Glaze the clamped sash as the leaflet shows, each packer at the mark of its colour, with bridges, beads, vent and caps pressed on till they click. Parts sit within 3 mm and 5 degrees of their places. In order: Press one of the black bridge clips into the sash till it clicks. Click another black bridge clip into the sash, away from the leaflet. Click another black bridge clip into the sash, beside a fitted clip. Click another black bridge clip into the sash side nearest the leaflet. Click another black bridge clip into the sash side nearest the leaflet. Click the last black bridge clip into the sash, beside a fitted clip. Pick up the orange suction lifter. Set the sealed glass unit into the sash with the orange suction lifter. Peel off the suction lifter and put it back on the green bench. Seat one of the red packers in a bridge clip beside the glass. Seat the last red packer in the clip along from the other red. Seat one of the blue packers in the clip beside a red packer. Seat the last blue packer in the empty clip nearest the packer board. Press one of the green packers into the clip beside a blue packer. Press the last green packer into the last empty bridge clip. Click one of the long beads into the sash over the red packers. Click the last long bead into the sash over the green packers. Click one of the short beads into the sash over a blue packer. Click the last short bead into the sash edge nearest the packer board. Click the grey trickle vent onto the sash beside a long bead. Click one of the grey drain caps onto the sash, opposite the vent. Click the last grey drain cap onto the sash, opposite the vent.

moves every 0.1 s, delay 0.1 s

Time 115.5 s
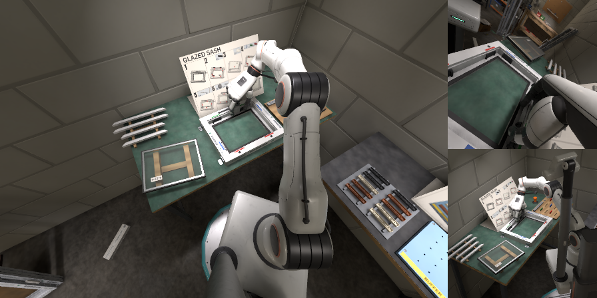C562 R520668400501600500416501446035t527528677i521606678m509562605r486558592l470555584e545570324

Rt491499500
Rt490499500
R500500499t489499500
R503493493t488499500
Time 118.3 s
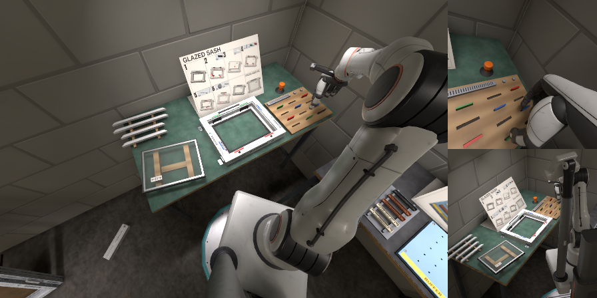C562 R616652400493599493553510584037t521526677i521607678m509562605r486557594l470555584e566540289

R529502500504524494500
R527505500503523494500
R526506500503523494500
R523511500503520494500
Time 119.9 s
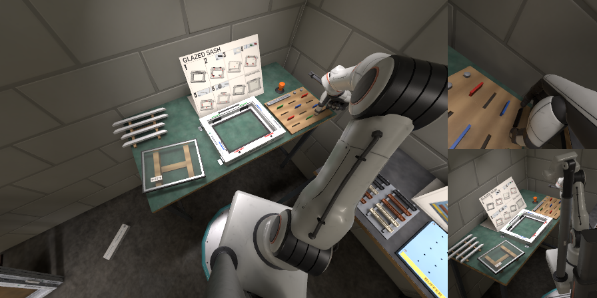C562 R633668401502600501587497550036t521526677i521607678m509562605r486557594l470555584e569548299

Rt500509500i500491500
Rt500502500i500498500
R500501499t500507499i500494499m500500498r500500498l500501499
Rt501511498i501490498m500500495r500500496l501501496
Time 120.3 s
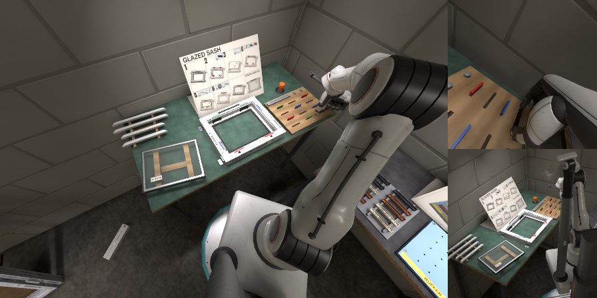C562 R633668401502600501587498550030t521530677i522602678m509562605r486557593l470555584e569548299

Rt501514498i501487498r500500496
Rm500500495r500500496l501501496
Rm500500496r500500496l501501497
Rm500500496r500500496l501501497
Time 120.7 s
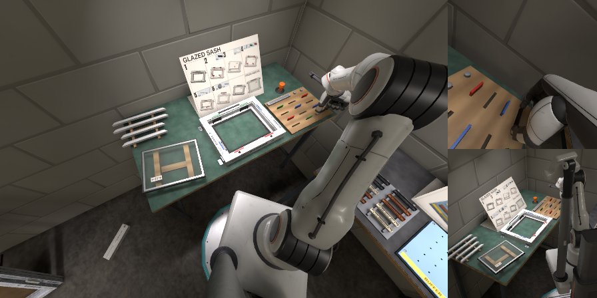C562 R633668401502600501587498550027t521532676i522600678m509562598r486558588l470557579e569548299

Rm500500496r500501496l500501497
Rm500500496r500501496l500501497
Rm500500496r499501496l500501497
R500498499m500501496r499501496l500501497
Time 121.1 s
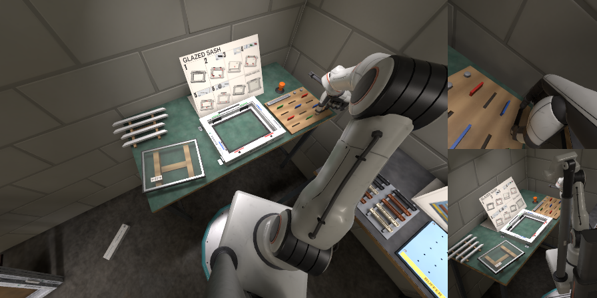C562 R633668401502600501587498550027t521532676i522600678m509562593r486558583l470558575e569548299

R500484499
R497468499500499500500i501488498m500502498r500502498l500501498
R485461499499493501500
R472465499497486503500
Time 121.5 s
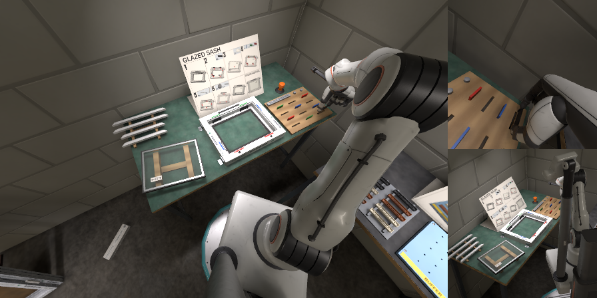C562 R631657400502600501585498553028t521532676i521600678m509564590r486560580l469560572e566543294

R460477500496480505500m500500499r499501499
R451488500495475506500
R445495500494472506500
R440497501494470506500
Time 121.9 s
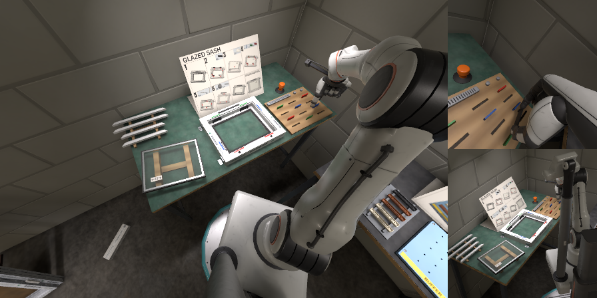C562 R610650401496600493560508579028t521532676i521600678m509564589r485561580l469560572e561539288

R438498501496470504500
R436499500497469503500
R437499499500469502500
R437500498502469502500
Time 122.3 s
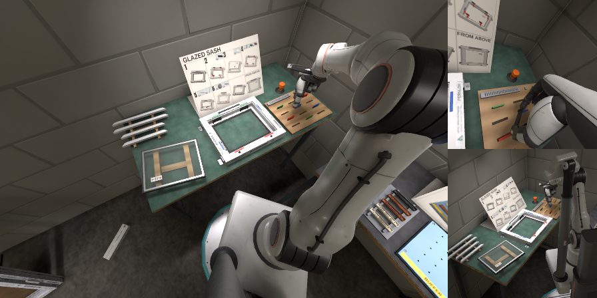C562 R583650401500599487519513597028t521532676i521600678m509564589r485561580l469560572e556536285

R438501497504469502500
R438502497506470503500
R442505497508472504500
R446507497508473505500
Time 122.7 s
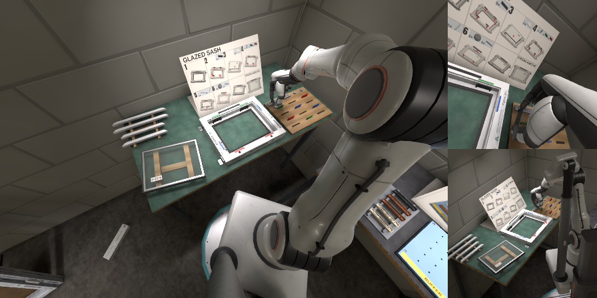C562 R557651401503600495474505596028t521532676i521600678m509564589r485561580l469560572e552535283

R457511498507478505500
R472518499504486504500
R486517499502493503500
R495509498501497503500
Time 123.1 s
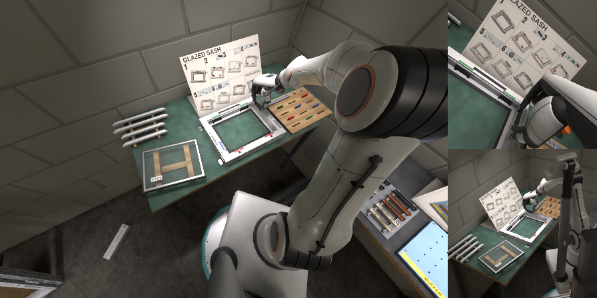C562 R543657401501600502451499587028t521532676i521600678m509564589r485561580l469560572e551536287

hold
hold
hold
R501509500499501500500
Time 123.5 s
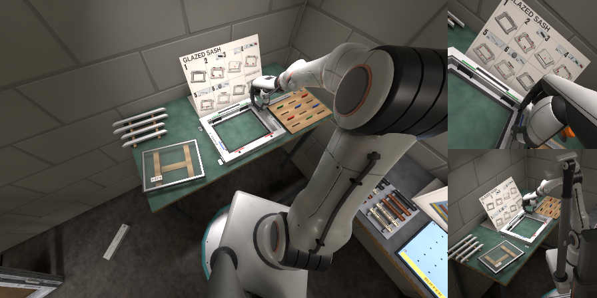C562 R543658401499600503451497587028t521532676i521600678m509564589r485561580l469560572e552537287

R501518500498502499500
R501520500
R500514499t500509498i502491498
R500507498t500503500i501497500
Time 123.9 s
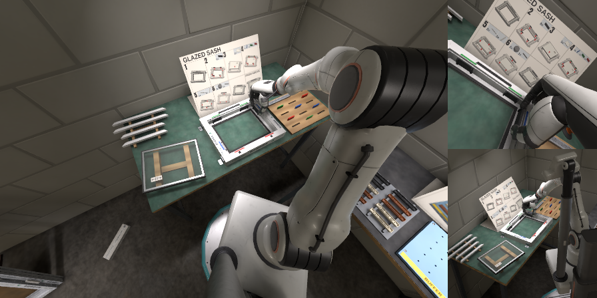C562 R543666401500600500452500588028t521532676i521600678m509564589r485561580l469560572e552539291

Rt500499500i500501500
Rt500499500
Rt500498500i499502500
Rt500498500i500502500
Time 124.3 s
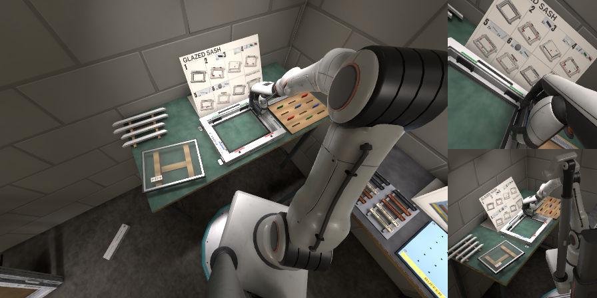C562 R543666401500600501452499588031t521530677i521602678m509564589r485561580l469560572e552539292

Rt500496500i500505500m500499503r500499502l500499502
Rt500497500i500504500m500499508r501496504
Rm500497510r500497509l501497507
Rm500499510r500500506l502496506
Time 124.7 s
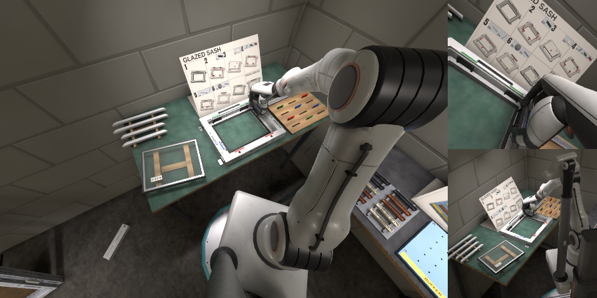C562 R543666401500600501452499588035t521527677i521605678m509562596r486557584l469558575e552539291

R499499499m500500508r500500505l501498507
R493500494501499500500m500501506r500500503l501499506
R489501487502500501500r500500503l500501504
R497500475500506500500r500500503l500500502
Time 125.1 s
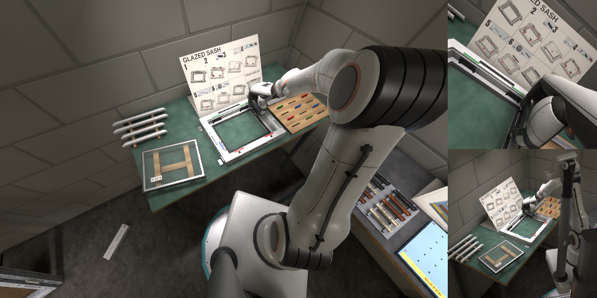C562 R541666398499600502452498588036t521527677i520606678m509562605r486557590l470555584e551538289

R509500467498511500500r500500503
R511500476498508500500l501500501
R509500492i500499500
R508501502499500499500i500499500
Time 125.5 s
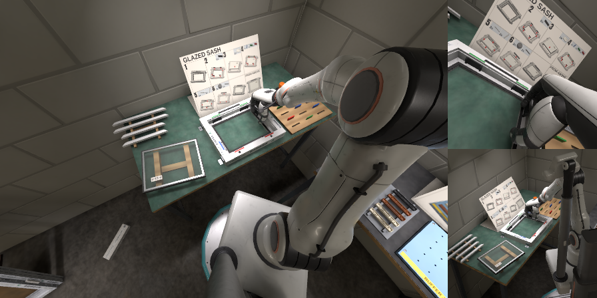C562 R544666390499600501462499593037t521526677i521607678m509562605r486557593l470556585e551534283

R510501504
R510500504
R509499504
R507501503
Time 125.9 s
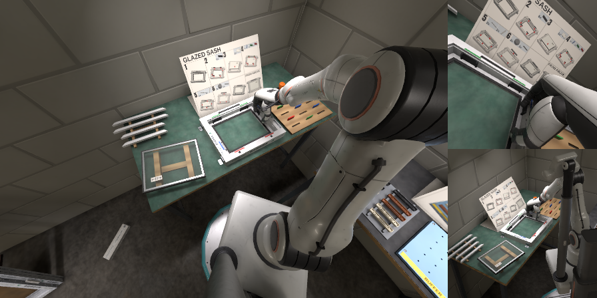C562 R547667392500600500462500592036t521526677i522606678m509562605r486557593l470556585e552535285

R506503502
R505503501
hold
hold
